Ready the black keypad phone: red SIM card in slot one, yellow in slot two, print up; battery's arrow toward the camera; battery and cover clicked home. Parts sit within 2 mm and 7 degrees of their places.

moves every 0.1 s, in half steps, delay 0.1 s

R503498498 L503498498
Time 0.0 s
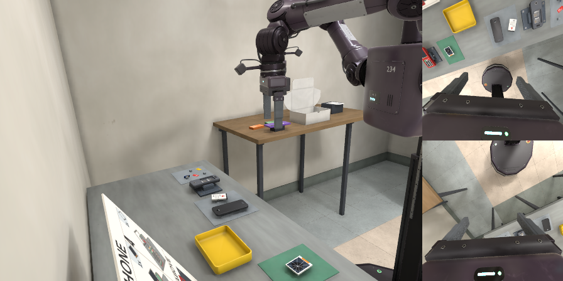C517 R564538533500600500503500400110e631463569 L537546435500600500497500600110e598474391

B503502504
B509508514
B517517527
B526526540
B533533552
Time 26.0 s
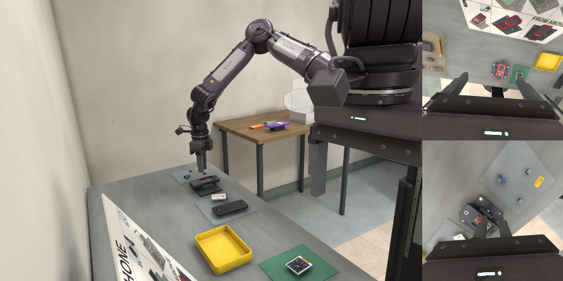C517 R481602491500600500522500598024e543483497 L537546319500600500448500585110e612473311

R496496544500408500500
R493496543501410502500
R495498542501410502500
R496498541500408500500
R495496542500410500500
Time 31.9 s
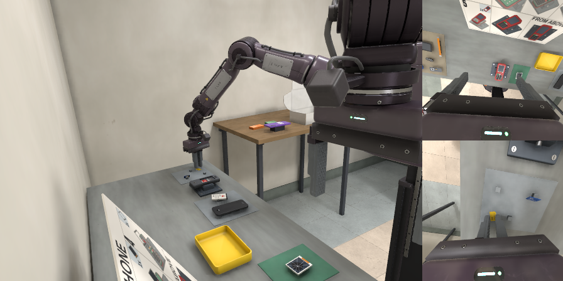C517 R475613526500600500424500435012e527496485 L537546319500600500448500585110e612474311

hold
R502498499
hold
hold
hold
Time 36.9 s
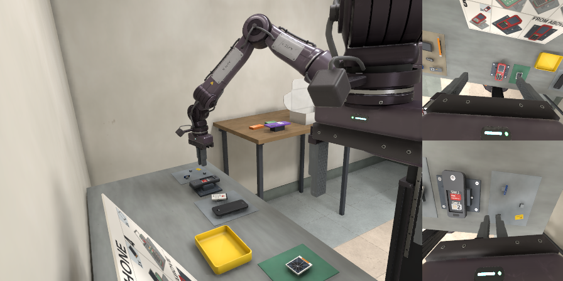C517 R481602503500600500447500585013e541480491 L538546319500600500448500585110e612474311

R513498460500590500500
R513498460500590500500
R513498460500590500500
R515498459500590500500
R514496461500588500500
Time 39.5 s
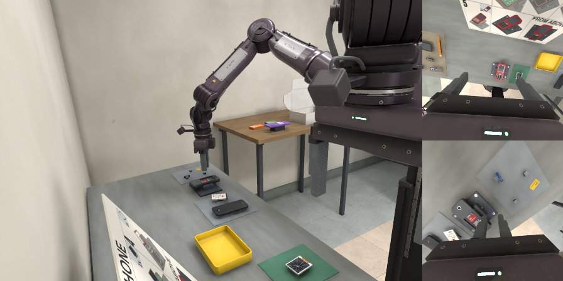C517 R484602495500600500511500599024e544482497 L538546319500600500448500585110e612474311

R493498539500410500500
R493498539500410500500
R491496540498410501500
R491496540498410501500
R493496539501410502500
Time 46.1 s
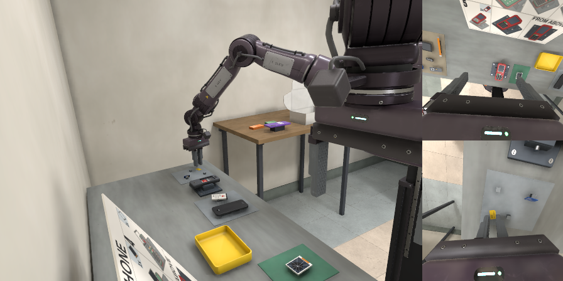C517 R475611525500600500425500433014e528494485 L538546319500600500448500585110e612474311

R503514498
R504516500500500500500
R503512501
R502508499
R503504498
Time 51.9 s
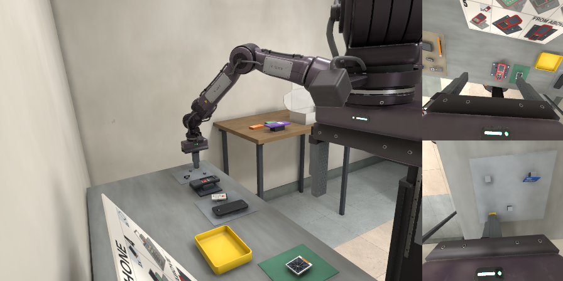C517 R473615530500600500410500456000e528500490 L538546319500600500448500585110e612474311

R503492501
R503486498
R503482498500500500524
R501484502
R500488507
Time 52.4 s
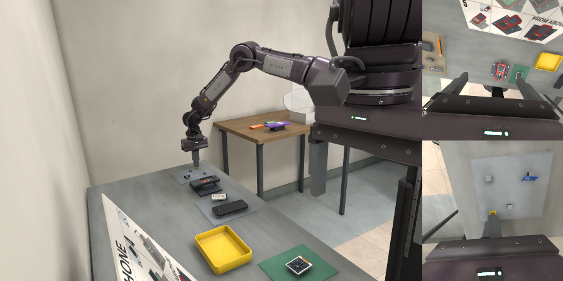C517 R473613530500600500410500456000e529499490 L538546319500600500448500585110e612474311

R495494515
R493498520
R496498516
R497496511
hold
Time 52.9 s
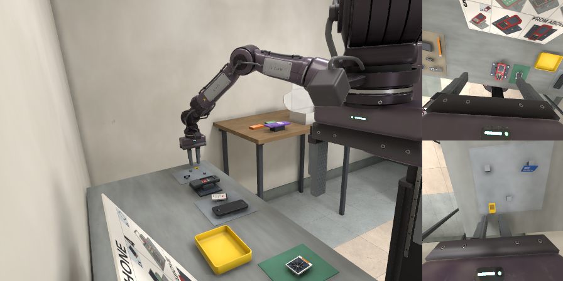C517 R470612534500600500410500456024e529501491 L537546319500600500448500585110e612474311

hold
hold
hold
R502494499500502500510
R502492499500504500500
R503490498500512500500
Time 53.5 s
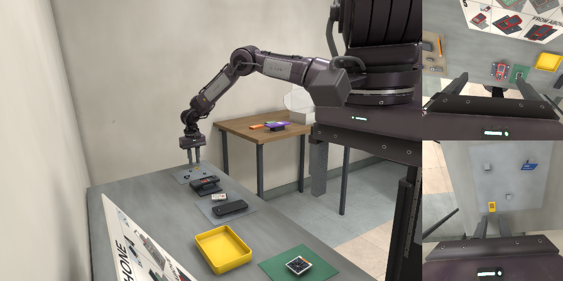C517 R470612534500600500410500457024e529502492 L538546319500600500448500585110e612474311

R507488496502524499500
R506492494502542499500
R507496491500556500500
R508498490500570500500
R508496490501580497500
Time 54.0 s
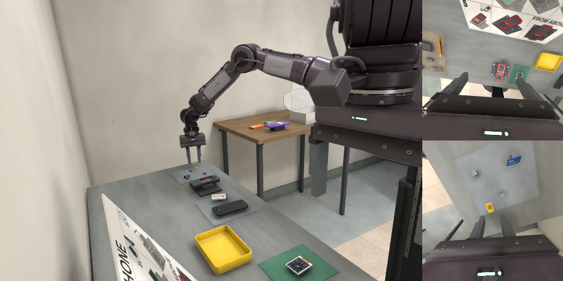C517 R471610533501600500401501486034e530500492 L538546319500600500448500585110e612474311

R508496490501586497500
R507496489499586498500
R509498488497584499500
R507498489499578498500
R507498491499566498500
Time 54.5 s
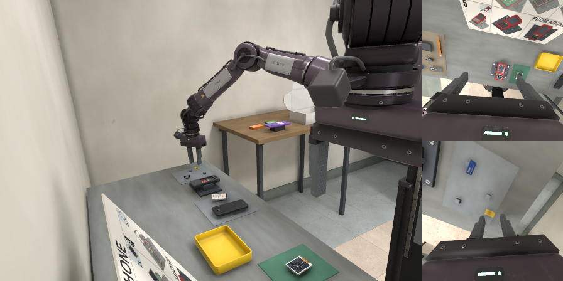C517 R472610531502600498422503562034e533499496 L538546319500600500448500585110e612474311

R505496493500552500500
R506496494500534500500
R505496497500520500500
hold
hold
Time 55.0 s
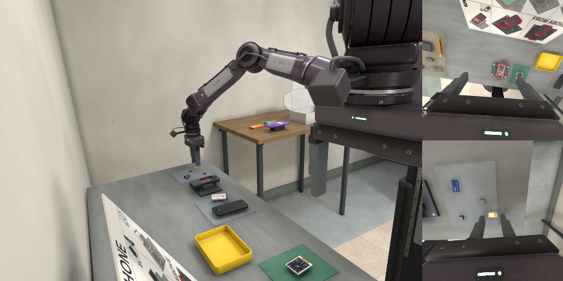C517 R473610529502600497456504590034e535500499 L538546319500600500448500585110e612474311

R503498498500500500500
hold
hold
hold
R505500501
R505504501498500501500
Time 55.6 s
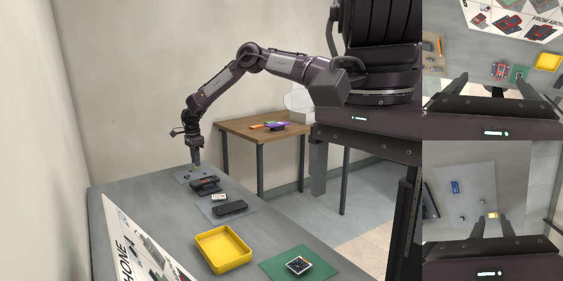C517 R473611529502600497457504590034e535500499 L538546319500600500448500585110e612474311

R504508500
R504512500
R503512498
R503512498
R502508499
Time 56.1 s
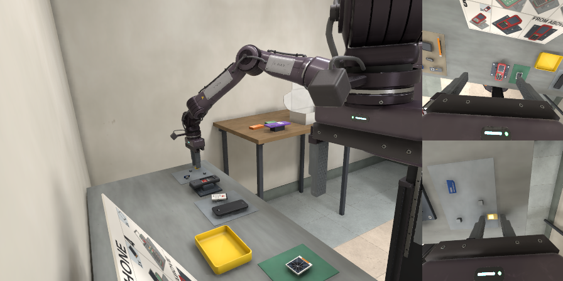C517 R473614529502600496457505590034e534503500 L538546319500600500448500585110e612474311

R504506500
hold
R504500500
R504500500500500500497
hold
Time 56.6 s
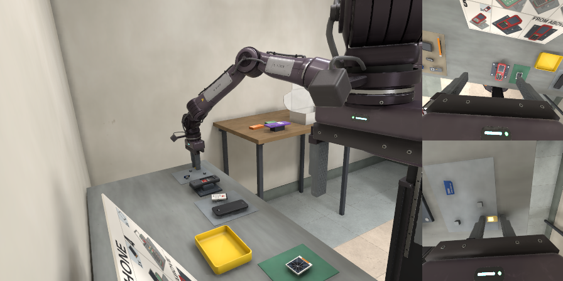C517 R473616529502600496457504590034e534504500 L538546319500600500448500585110e612474311

hold
R504500500500500500509
R503500501501500502497
hold
hold
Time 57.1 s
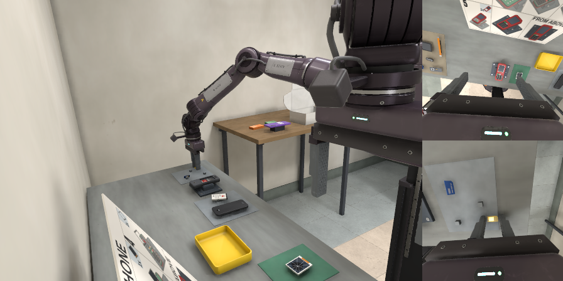C517 R473616529502600496457505590033e534504500 L538546319500600500448500585110e612474311

R504500500
R504500502502500499497
hold
hold
R503500501501500502500
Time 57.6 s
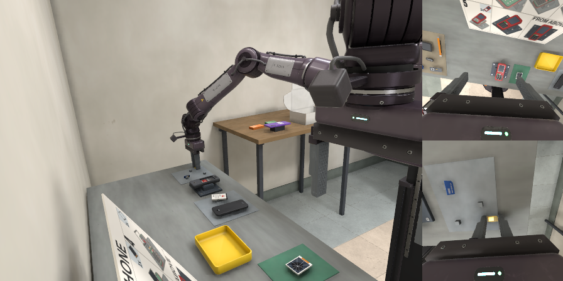C517 R473616529502600496457505590026e534504499 L538546319500600500448500585110e612474311

R504500500501500502497
R504500500501500502496
hold
hold
R504498500
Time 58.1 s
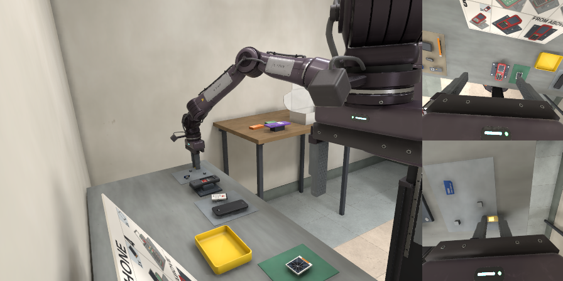C517 R473616529502600496457504590024e534504500 L538546319500600500448500585110e612474311

R504494500500500500496
R503486498500500500509
R503478498
R503476498500500500490
R503480498500500500509
R500488493
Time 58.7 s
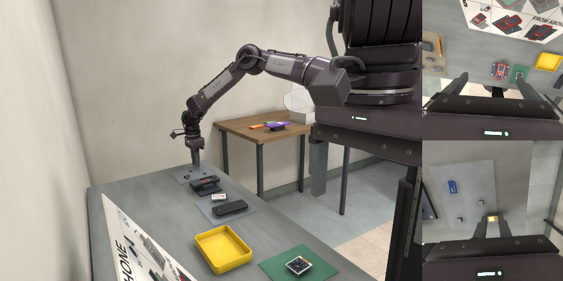C517 R473612529502600496457504590024e535502499 L538546319500600500448500585110e612474311

R497494488
R491496480
R486496471500500500490
R485496470500500500509
R485496470
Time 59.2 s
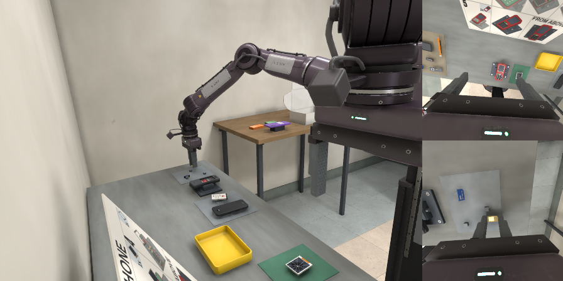C517 R469611524502600496457505590024e533501497 L538546319500600500448500585110e612474311

R489498477
R494500485
R499502494
R502504499
R504506500
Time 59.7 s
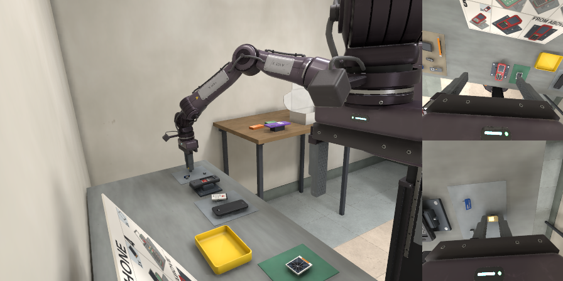C517 R466612520502600496457505590024e531502495 L538546319500600500448500585110e612474311

R503504498
R503500498
R504498500501500502514
R504498500500500500508
R504498500500500500500
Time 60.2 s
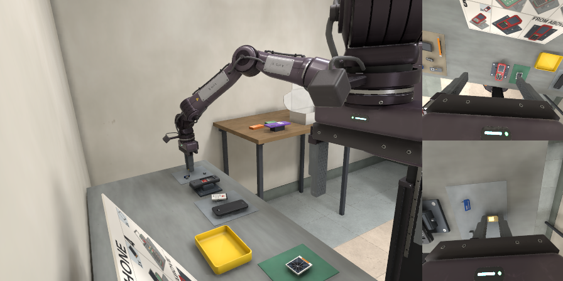C517 R466613520502600496457504590024e531503495 L538546319500600500448500585110e612474311

hold
R504496500500500500497
hold
hold
hold
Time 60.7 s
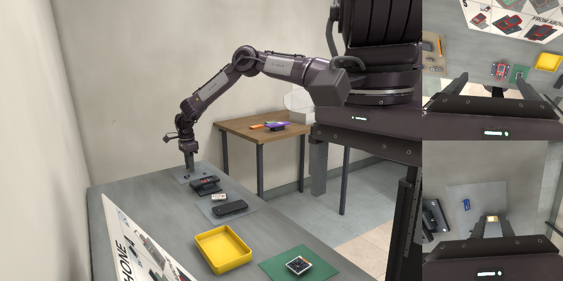C517 R466613520502600496457505590034e531503495 L538546319500600500448500585110e612474311

R503498498500500500497
hold
hold
hold
R504496500500500504500
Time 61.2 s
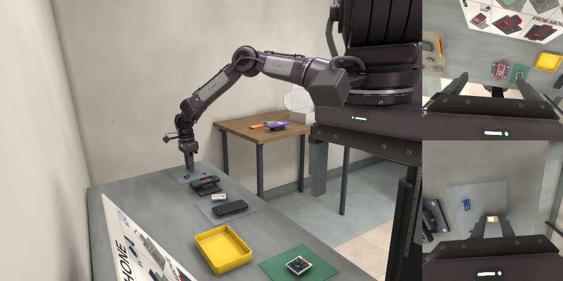C517 R466614520502600496457505590032e531503495 L538546319500600500448500585110e612474311

R504496500498500508500
R504496500495500512500
R504496500491500517500e531502537
R503496501490500522500
R503498501490500527500
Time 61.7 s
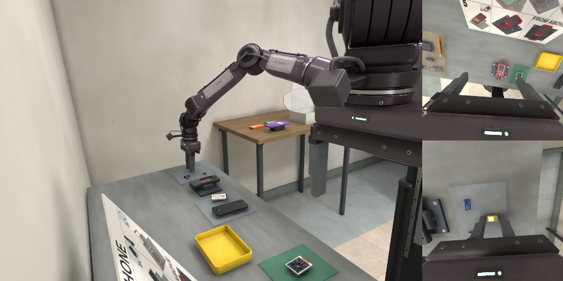C517 R466613520491599491456504590032e536502501 L538546319500600500448500585110e612474311

R503498498489500529500
R505498497488500530500
R503498498486502531500
R503498498485502534500
R503498498485500534500
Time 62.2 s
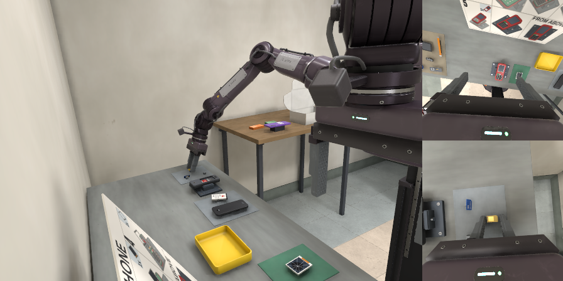C517 R466614520463591480456502590032e549501512 L538546319500600500448500585110e612474311

R503496501486500531500
R503498501487500529500
R503498498488500528500
R503496498491502524500
R503496498491502519500
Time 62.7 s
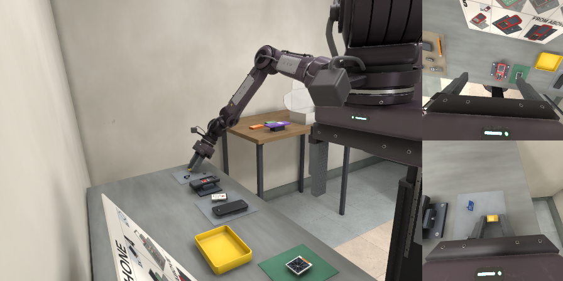C517 R467614520440574470456501590032e554503516 L538546319500600500448500585110e612474311

R502496499495500515500
R502498499496500509500
R503498501499500505500
R503498501
hold
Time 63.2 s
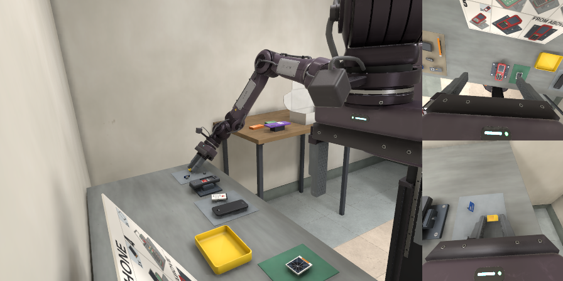C517 R467613520433567468457500590032e554507517 L538546319500600500448500585110e612474311

hold
R503498498500500500497
R503498498500500500509
hold
hold
R503496501500500500497
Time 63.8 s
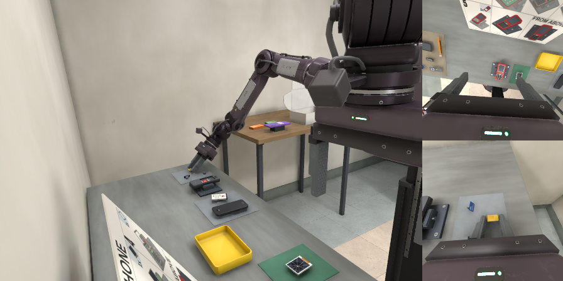C517 R467613520433567468457500590030e554507517 L538546319500600500448500585110e612474311

hold
R502498499
hold
hold
R503498501500500500497
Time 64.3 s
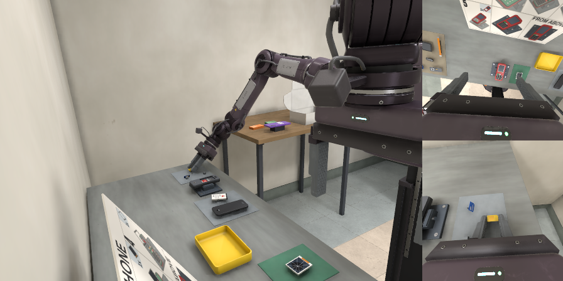C517 R467613520433567468457500590026e554507517 L538546319500600500448500585110e612474311

hold
R503496498501500497500
R503494498502500496500
R503492501505500493500
R504492502506500487500
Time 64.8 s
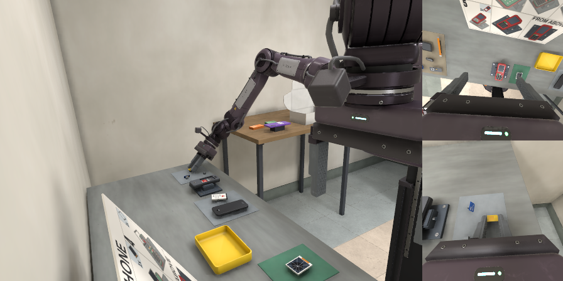C517 R467613520435569468457500590024e554506517 L538546319500600500448500585110e612474311

R505494501508500482503
R507496500510500478500
R506494499512500477500
R505494501513500474500
R507496500513500471503
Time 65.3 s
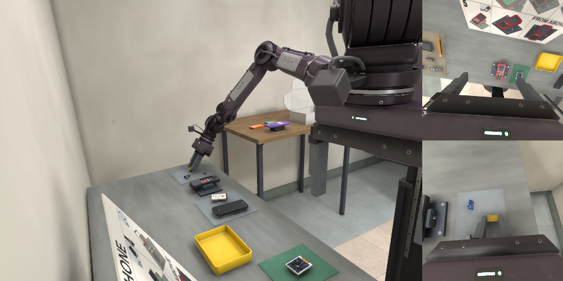C517 R467612520450583476457500590027e554500515 L538546319500600500448500585110e612474311

R506496503515500470497
R506496503516500472500
R508496502513500471500
R508496502513500471509
R509498499513500474500
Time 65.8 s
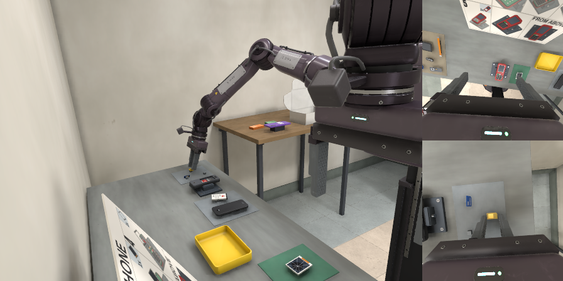C517 R468612521475596487456500590027e548498510 L538546319500600500448500585110e612474311

R509500499512500477500
R508500502510500478500
R508500502509500481497
R506500499507500484500
R506500499506500490500
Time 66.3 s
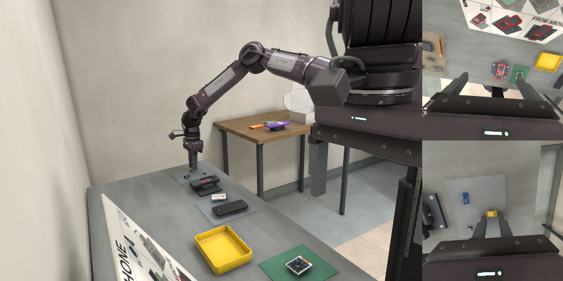C517 R469613521496600497457500590026e538500502 L538546319500600500448500585110e612474311

R504500500503500494509
hold
R504498500
hold
hold
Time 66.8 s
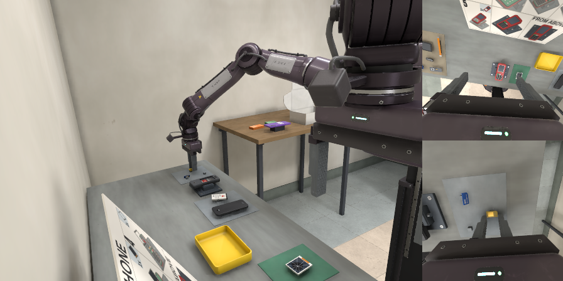C517 R470613522500600499457501590025e534501499 L538546319500600500448500585110e612474311

hold
hold
hold
R504496500502500499507
hold
R503496498
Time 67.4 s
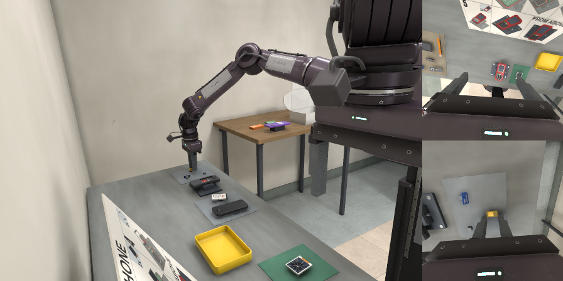C517 R470613522501600500457500590025e534501498 L538546319500600500448500585110e612474311

hold
hold
hold
R504496500499500503500
R502496499499500505500
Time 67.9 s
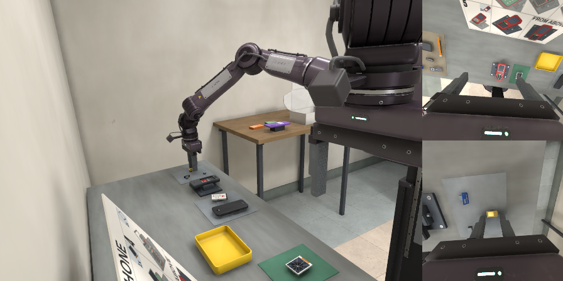C517 R470613521500600500457500590032e534501498 L538546319500600500448500585110e612474311

R503498501496498509500
R502498499493498516500
R502496499491500519500
R502496499488500523500
R501498497487500526500
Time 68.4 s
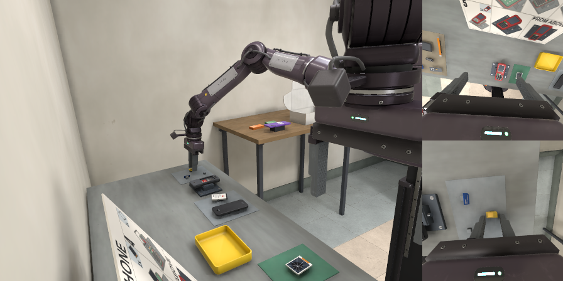C517 R469613521487599494456500590032e540500505 L538546319500600500448500585110e612474311

R500500496487500529500
R500500496486500531500
R501498497484500532500
R501498497484500532500
R501498497484500532500
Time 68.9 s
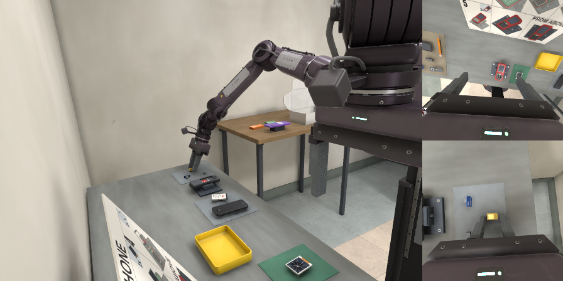C517 R468613521460589481456500590032e552500513 L538546319500600500448500585110e612474311

R501498497485500530500
R499498498487500529500
R499498498487500526500
R499496498490500522500
R501496497493500516500
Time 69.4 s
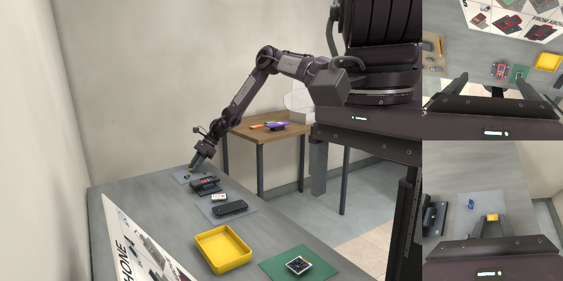C517 R468613520438573470456500590032e555504517 L538546319500600500448500585110e612474311

R502496499495500512500
R502498499497500506500
R502498499
hold
R502496499501500502497
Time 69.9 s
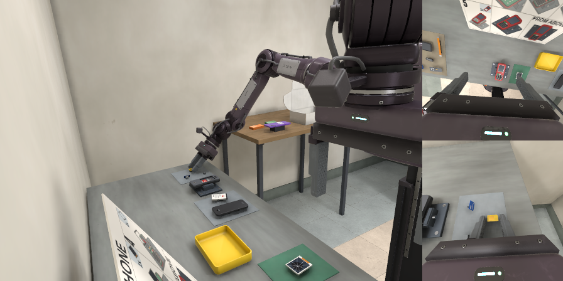C517 R467613520433567468456500590032e555507517 L538546319500600500448500585110e612474311

R502498499501500502496
R504498500500500500509
hold
R503496501500500500497
R502498499500500500497
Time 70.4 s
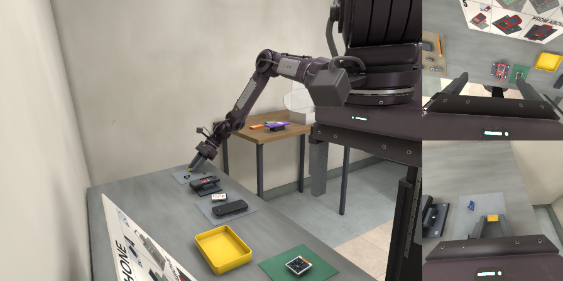C517 R467613520433567468456500590031e555507517 L538546319500600500448500585110e612474311

hold
hold
R503496501500500500497
R503496501500500500497
hold
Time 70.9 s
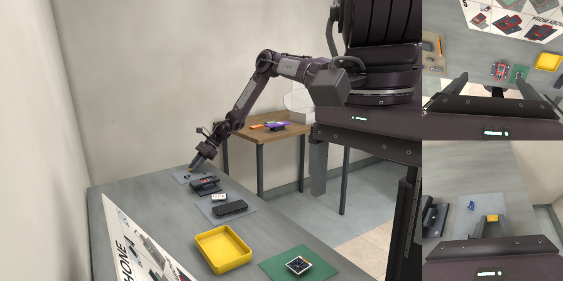C517 R467613520433567468456500590028e555507517 L538546319500600500448500585110e612474311

hold
R503498498500500500497
hold
hold
hold
